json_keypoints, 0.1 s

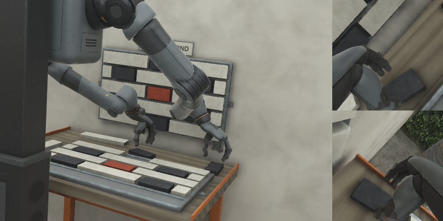R 528 -430 52, 0 0 -100, 3 -100 0, 57, tips 17 10 124, 27 83 125, 6 84 125, -13 40 66. L 508 -129 52, 0 0 -100, -95 31 0, 57, tips 16 -10 124, 27 -83 125, 6 -84 125, -13 -40 67. Base. Camera -889 -742 489, 92 35 -19, 37 -92 10
{"right": {"points": [527.8, -430.6, 171.6, 526.5, -391.8, 51.7, 528.5, -469.1, 51.6], "thumb": [16.9, 10.0, 123.7], "index": [26.9, 83.5, 124.8], "middle": [5.6, 84.0, 125.1], "ring": [-13.1, 40.4, 66.3]}, "left": {"points": [508.7, -128.4, 171.7, 471.5, -116.4, 51.9, 544.7, -140.7, 51.6], "thumb": [16.4, -10.1, 123.6], "index": [26.9, -83.5, 124.6], "middle": [5.6, -84.0, 125.0], "ring": [-13.1, -39.8, 66.9]}, "base": [0.0, 0.0, 0.000]}

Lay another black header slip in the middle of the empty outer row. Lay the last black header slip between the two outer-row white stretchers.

{"right": {"points": [527.6, -434.8, 149.4, 526.3, -396.0, 29.4, 528.4, -473.6, 29.4], "thumb": [16.9, 10.3, 123.7], "index": [26.6, 83.0, 124.8], "middle": [5.6, 83.5, 125.1], "ring": [-13.3, 40.3, 66.4]}, "left": {"points": [508.8, -128.6, 148.6, 471.6, -116.9, 28.8, 544.8, -140.4, 28.4], "thumb": [16.3, -10.4, 123.6], "index": [26.6, -83.0, 124.5], "middle": [5.6, -84.1, 125.0], "ring": [-13.2, -39.8, 67.0]}, "base": [0.0, 0.0, 0.001]}
